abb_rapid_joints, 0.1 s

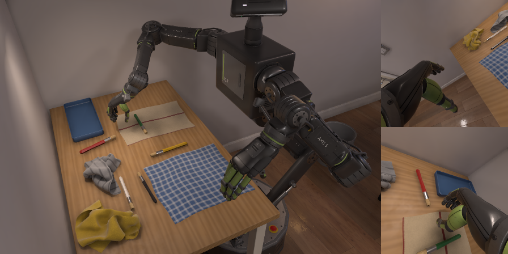R joints 95 50 -112 110 -131 77 -76, 511 -263 863, 1 1 -100, 84 -54 0, 40, tips 15 20 124, 21 74 125, 4 75 125, -13 75 122, -27 77 110. L joints -8 70 52 120 81 -102 14, 338 456 1065, 0 0 -100, -100 0 0, 96, tips 15 12 123, 21 -106 124, 4 -106 125, -13 -107 122, -28 -104 102. Torso joints 379. Base. Camera 677 915 1672, -31 -73 -60, -91 42 -4
T_ROB_R: MoveAbsJ [95.1,50.3,-111.9,110.3,-131.4,77.1,-76.4], vmax, fine, tool0;
T_ROB_R: g_MoveTo 39.6;
T_ROB_R: Set_thumb [15.1,19.6,124.2];
T_ROB_R: Set_index [21.2,74.0,125.3];
T_ROB_R: Set_middle [4.3,74.6,125.0];
T_ROB_R: Set_ring [-12.6,74.9,121.6];
T_ROB_R: Set_little [-27.3,76.8,109.7];
T_ROB_L: MoveAbsJ [-7.8,70.5,52.2,120.1,80.9,-101.7,14.5], vmax, fine, tool0;
T_ROB_L: g_MoveTo 96.0;
T_ROB_L: Set_thumb [15.1,12.0,123.1];
T_ROB_L: Set_index [21.1,-105.6,124.2];
T_ROB_L: Set_middle [4.0,-106.2,125.3];
T_ROB_L: Set_ring [-12.6,-106.9,121.5];
T_ROB_L: Set_little [-28.1,-104.4,102.2];
Set_torso [379.4];
Set_base [0.0,0.0,0.0];

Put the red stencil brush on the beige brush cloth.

T_ROB_R: MoveAbsJ [94.0,43.9,-110.0,102.4,-127.9,81.7,-71.3], vmax, fine, tool0;
T_ROB_R: g_MoveTo 39.8;
T_ROB_R: Set_thumb [15.2,19.4,124.3];
T_ROB_R: Set_index [21.2,74.0,125.2];
T_ROB_R: Set_middle [4.4,74.6,125.0];
T_ROB_R: Set_ring [-12.6,75.0,121.5];
T_ROB_R: Set_little [-27.3,77.0,109.7];
